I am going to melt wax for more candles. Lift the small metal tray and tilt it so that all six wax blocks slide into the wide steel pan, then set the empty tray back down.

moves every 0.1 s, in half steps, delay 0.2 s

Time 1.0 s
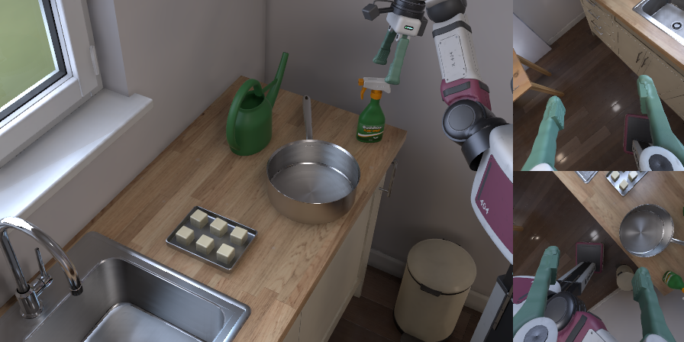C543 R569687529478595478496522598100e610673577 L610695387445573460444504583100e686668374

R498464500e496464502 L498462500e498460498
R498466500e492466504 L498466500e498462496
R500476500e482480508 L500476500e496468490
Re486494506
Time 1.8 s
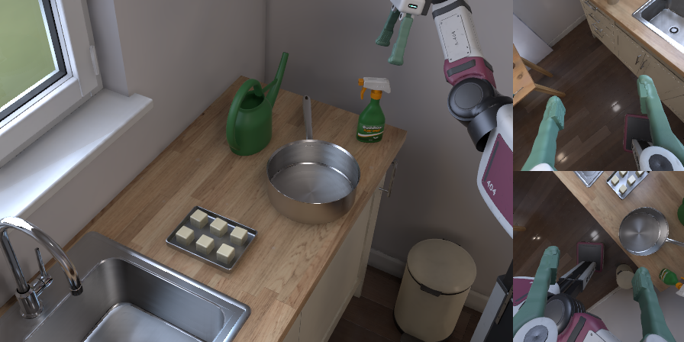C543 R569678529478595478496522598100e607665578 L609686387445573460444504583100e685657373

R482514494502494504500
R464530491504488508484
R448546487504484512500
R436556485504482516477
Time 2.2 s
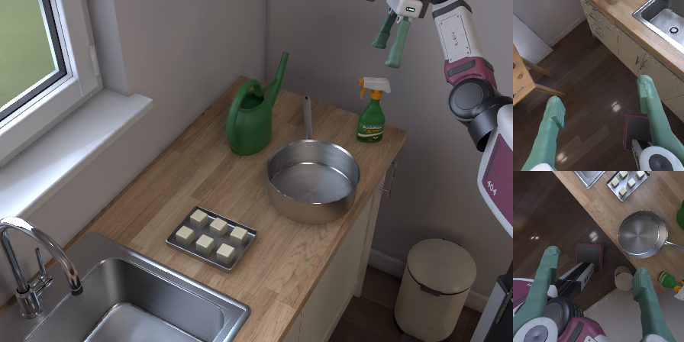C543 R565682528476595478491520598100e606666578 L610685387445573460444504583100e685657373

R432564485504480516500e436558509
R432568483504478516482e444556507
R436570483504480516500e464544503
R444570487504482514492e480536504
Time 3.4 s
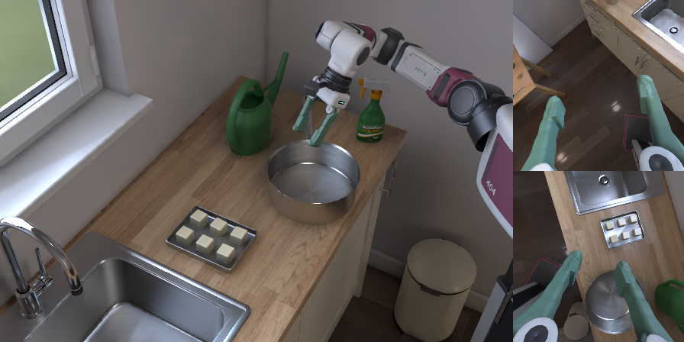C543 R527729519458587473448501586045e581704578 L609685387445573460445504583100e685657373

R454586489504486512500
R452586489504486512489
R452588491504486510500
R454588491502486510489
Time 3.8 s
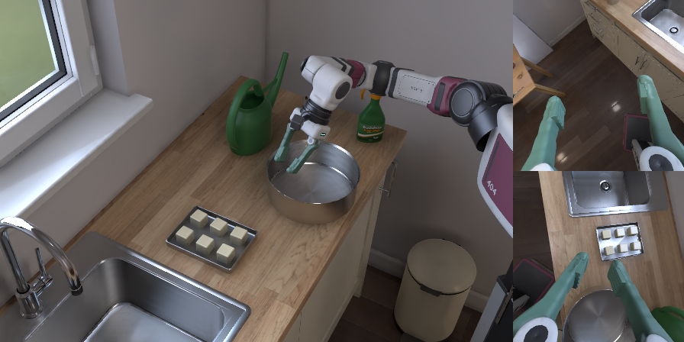C543 R516748516454584470438494579028e579723573 L610685387445573460444504583100e685657373

R456588491502488512500
R458590491504488512500
R460590491504486512500
R460588491504488510500
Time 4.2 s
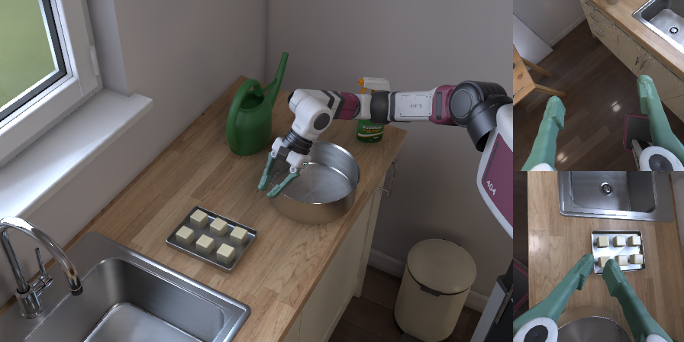C543 R506768514451581467431487571015e580740564 L609685387445573460444504583100e685657373

R464580493504490508500
R470568494502492508500
R478552496502494506500
R484538498502496504500
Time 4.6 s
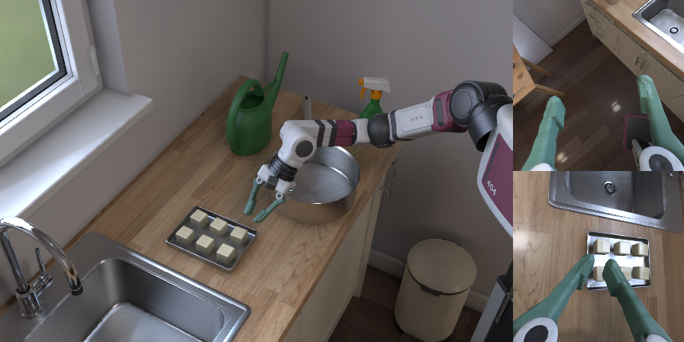C543 R498786511449578465426480564015e581750554 L610685387445573460444504583100e685657373

R492520500
R498506500500498502500
hold
hold
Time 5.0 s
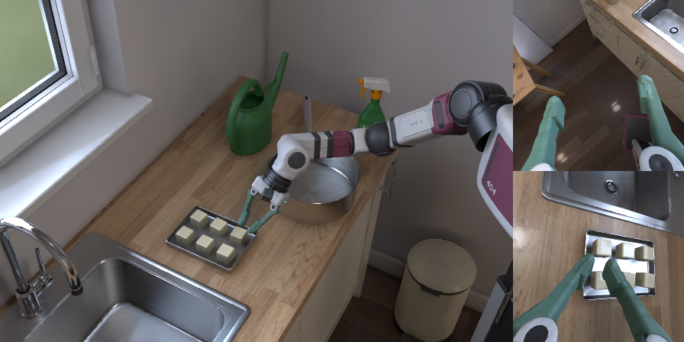C543 R495793511448577463424478561015e580753550 L610685387445573460444504583100e685657373

R498514496
R498530492
R496542488
R496548486
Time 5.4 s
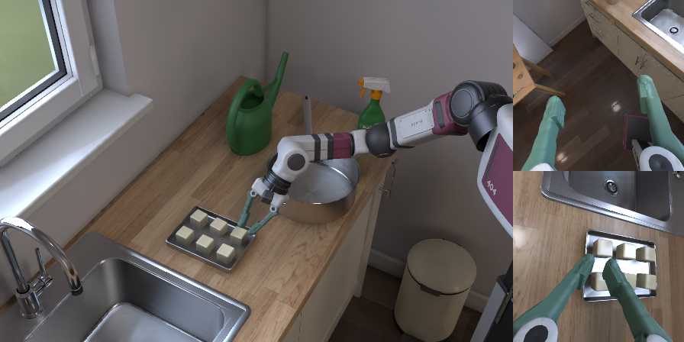C543 R494797510448577463424478561015e580754548 L610685387445573460444504583100e685657373

R496548488
R498542492
R496536492
R496530492
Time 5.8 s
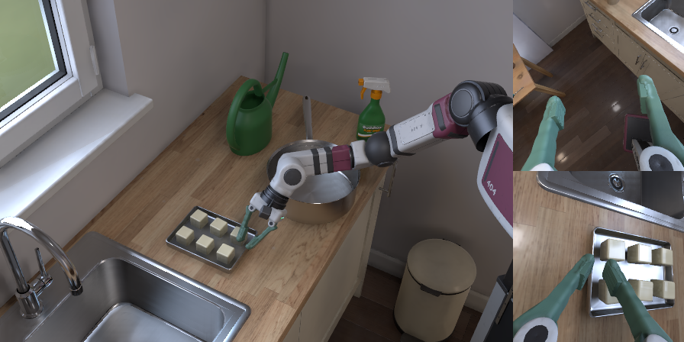C543 R494807507448577463424478561015e580757542 L610685387445573460444504583100e685657373

R494526490
R494522488
R494516488
R496512492500500498500
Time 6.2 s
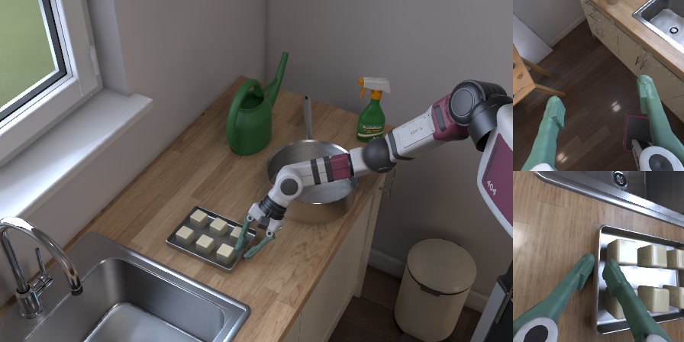C543 R492813505448577463424478561015e578757538 L610685387445573460444504583100e685657373

R498508496
hold
hold
R500500500500500500486
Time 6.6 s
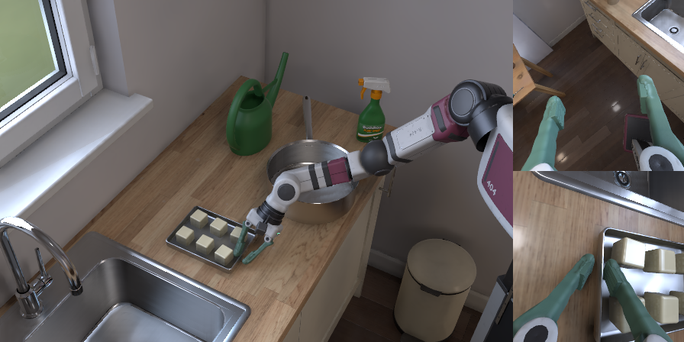C543 R492815504448577463424479561015e576757536 L610685387445573460444504583100e685657373

hold
hold
hold
hold
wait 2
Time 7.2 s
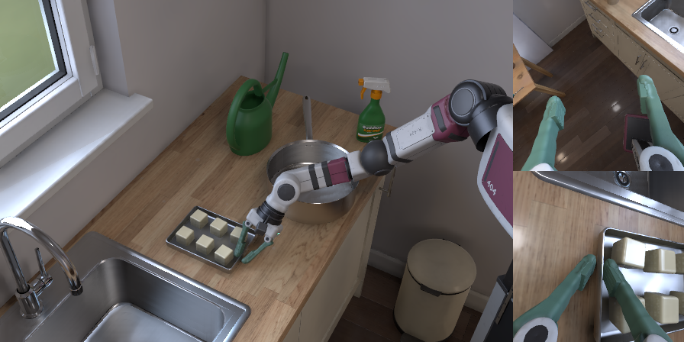C543 R491815504448577463424478561007e576757536 L610685387445573460444504583100e685657373

hold
hold
hold
hold
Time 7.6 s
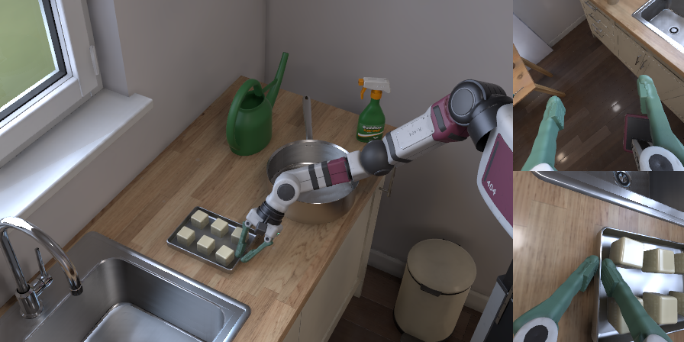C543 R491815504449577463424479561003e576757536 L610685387445573460444504583100e685657373

hold
R500492500502504504500
R500482500502506506500
R498468500502504506500
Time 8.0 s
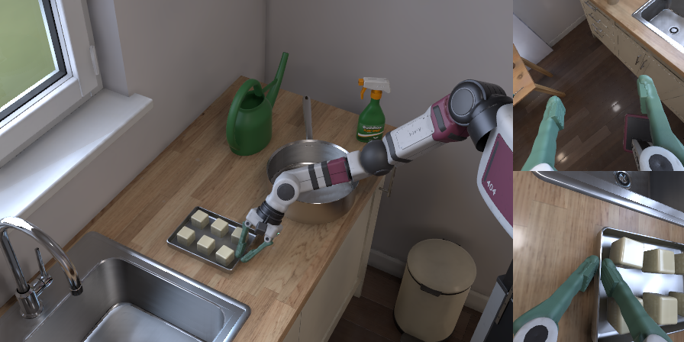C543 R492815504448577464424478562003e577757536 L609685387445573460444504583100e685657373

R498458502504504508500
R500448502
R500444502504502506500
R500454500
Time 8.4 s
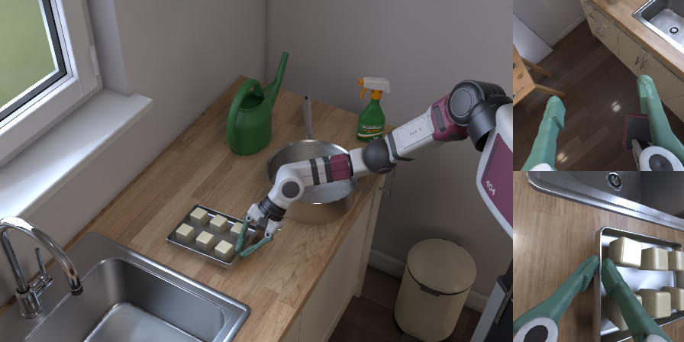C543 R491807504444576467427475564003e579757540 L609685387445574460444504583100e685657373

R500468500
R500482500
hold
R500496500
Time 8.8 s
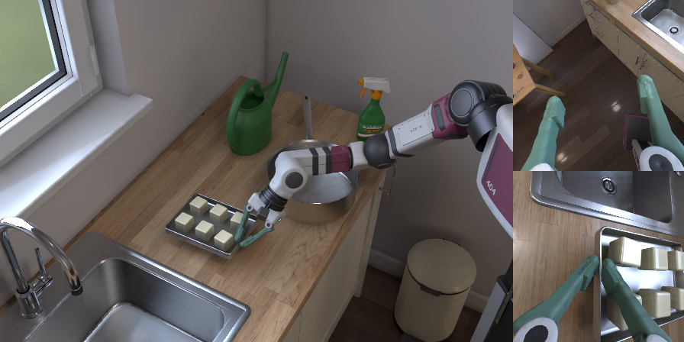C543 R491800504444576467428474564003e579756542 L609685387445573460444504583100e685657373

hold
R502496500502500504500
hold
R506488502502502504500
R514472504502506502500
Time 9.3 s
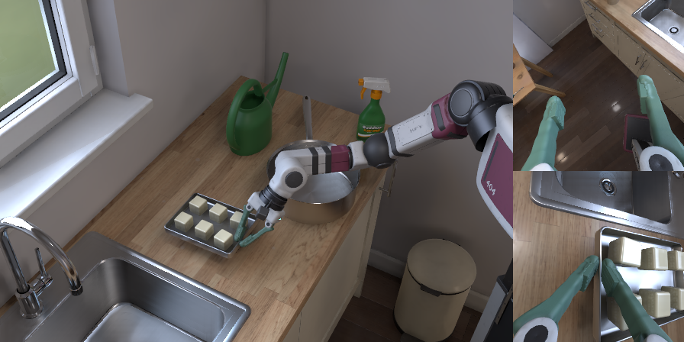C543 R491800504444576467428474564003e579756542 L609685387445573460444504583100e685657373

R524456508502510502500
R536442511502514502500
R552436515502520500500
R566436519502526500500
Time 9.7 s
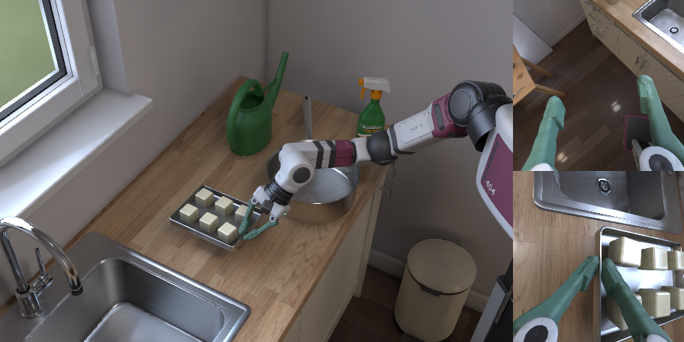C543 R496791506441576472433474570003e582756547 L609685387446574460444504583100e685657373

R576440523500528498500
R580448527498530494500
R584460527498530492500
R586468527496530488500
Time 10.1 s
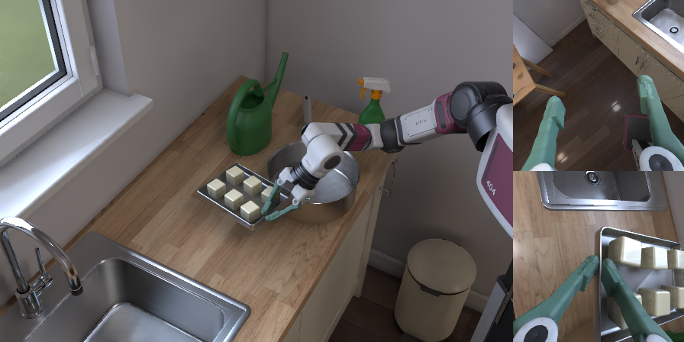C543 R510780510439577483447477582003e587754554 L609685387445574460444504583100e685657373

R584474527492530486500
R582480529490528484500
R580482529490526480500
R574482527488524478500
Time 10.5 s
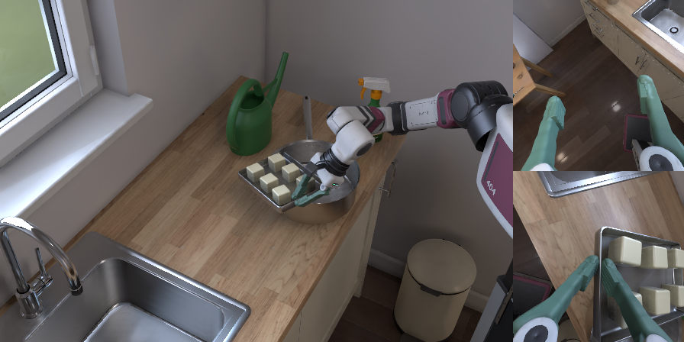C543 R528773515444582491466487593003e592748565 L609685387445574460444504583100e685657373

R562480527486520478500
R546476527484518478500
R526474526482516478500
R508470526478514480500
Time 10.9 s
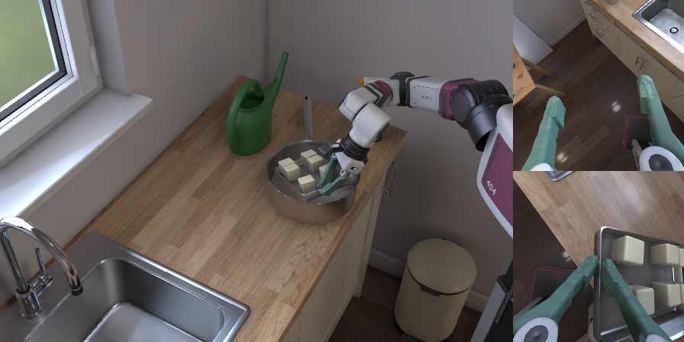C543 R543769521457589489482504598003e595734577 L609685387445573460444504583100e685657373

R494468526476512482500
R484468524476510484500
R480468524474510486500
R482470522472510486500
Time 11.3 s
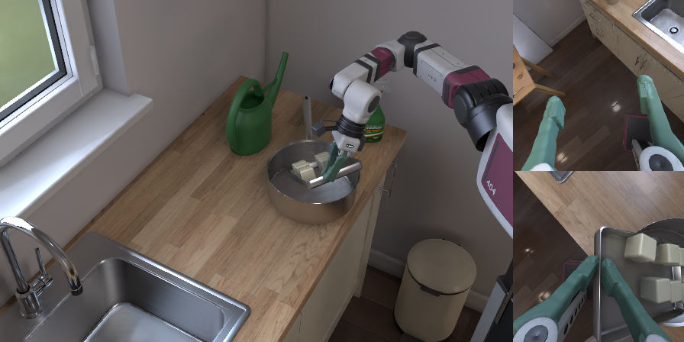C543 R543763527470591471495529596003e599706586 L609685387445573460444504583100e685657373

R484474520472510488500
R486476518472510490500
R488480518472510492500
R488484518472512492500e514520506 Le500502502
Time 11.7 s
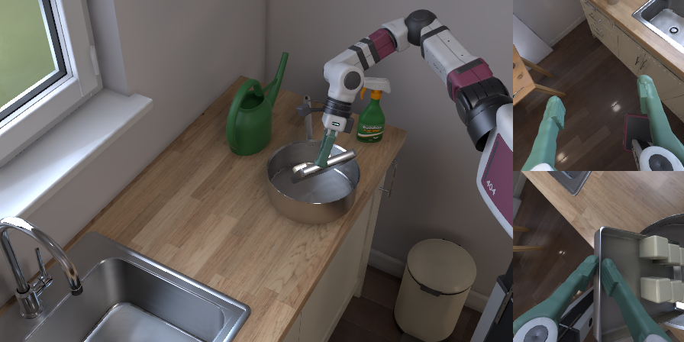C543 R540757532476584452506551586003e602693587 L609685387445573460444504583100e685657373

R488488518470512494500e514526506
R488492522470514494500e516536506
R490492526470514494500e516548504
R490494528470512496500e516554502 Le502508506
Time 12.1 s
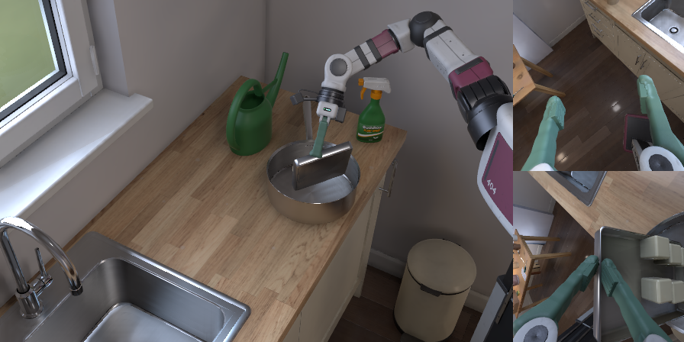C543 R537755535475573437514568572003e605698588 L609685387445573460444504583100e685657372

R488498530472512496500
R488498532474514496500
R490498532476512496500
R490500534478512496500 L502500498
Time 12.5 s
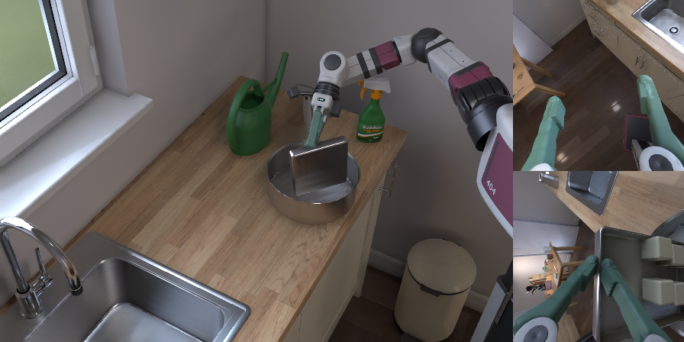C543 R534754543469555423524583550003e610712588 L609685387445573460444504583100e685657372

R490500534478512498500
R490500534478512498500
R492500534478512496500
R492500534478510496500
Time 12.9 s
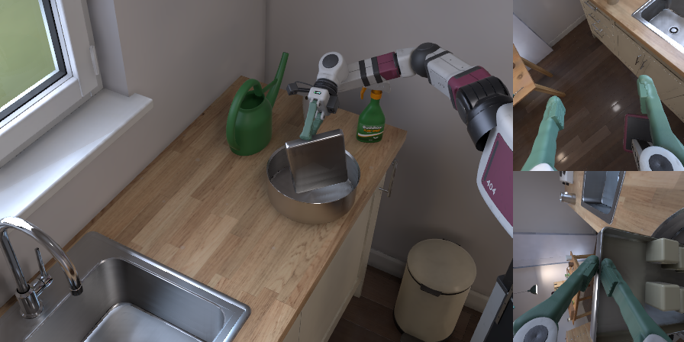C543 R532755550464543417528590534003e611719587 L609685387445573460444504583100e685657372

R494502534478510498500
R495504536478512498500
R497504536478512498500
R496504534480512498500
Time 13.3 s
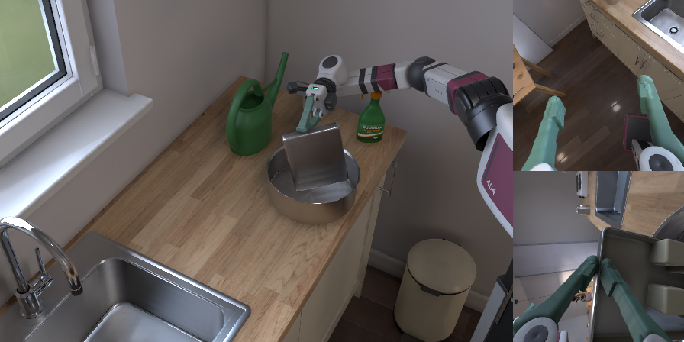C543 R530756560456526414532594512002e609730583 L609685387445573460444504583100e685657372

R496504530482510498500
R498504524486508498500
R500504516490506498500
hold
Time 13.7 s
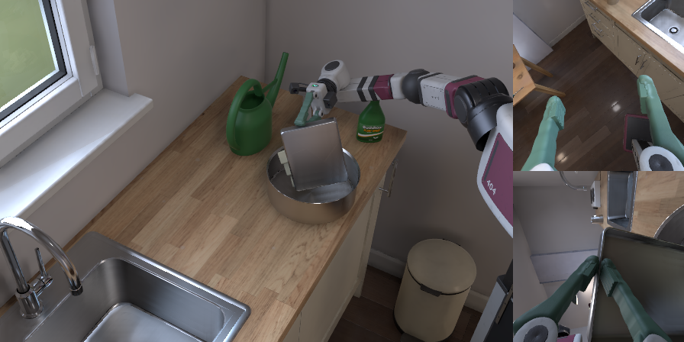C543 R529757566450515415533594498002e606734580 L610685387445573460444504583100e685657372

R500500502
R500500500500500498500
hold
hold
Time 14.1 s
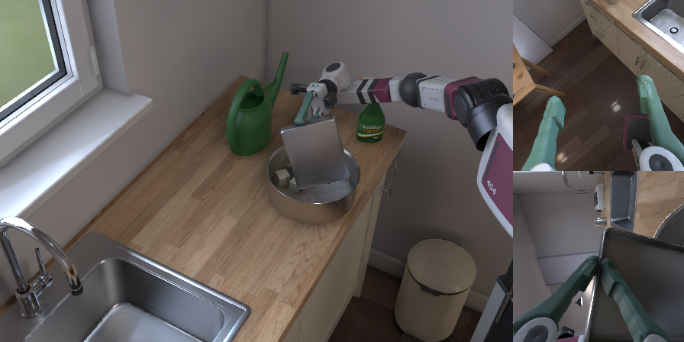C543 R529757568449513415533594494002e605736579 L610685387445573460444504583100e685657372

R502496486508496498500
R504492470518490498500
R505488456524488500500
R507488448528486502500
R509490446532484502500
